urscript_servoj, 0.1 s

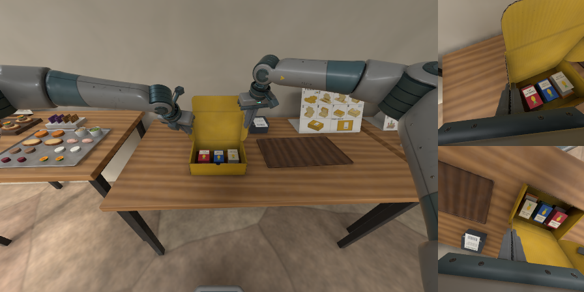R joints 108 29 -100 90 -88 76 46, 726 -130 210, 30 8 -95, -25 97 0, 2. L joints 114 36 -115 109 71 -56 68, 717 142 180, 56 -14 -82, -25 -97 0, 2. Torso joints 608. Base. Head 0 39. Camera 142 0 564, 77 0 -64, 0 -100 0
servoj([1.8843, 0.5147, -1.7525, 1.5711, -1.5282, 1.3236, 0.8061]) # right
rq_move(251) # right
servoj([1.9812, 0.6238, -2.0058, 1.9049, 1.2346, -0.9815, 1.1810]) # left
rq_move(250) # left
set_torso([0.608])
set_base([0.000, 0.000, 0.0000])
set_head([-0.0008, 0.6848])

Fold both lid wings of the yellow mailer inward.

servoj([1.9090, 0.4993, -1.7897, 1.6728, -1.6338, 1.3144, 1.1274]) # right
rq_move(249) # right
servoj([1.9784, 0.5549, -2.0193, 1.9739, 1.0819, -1.1059, 1.5235]) # left
rq_move(249) # left
set_base([0.000, 0.000, 0.0002])
set_head([-0.0024, 0.6858])
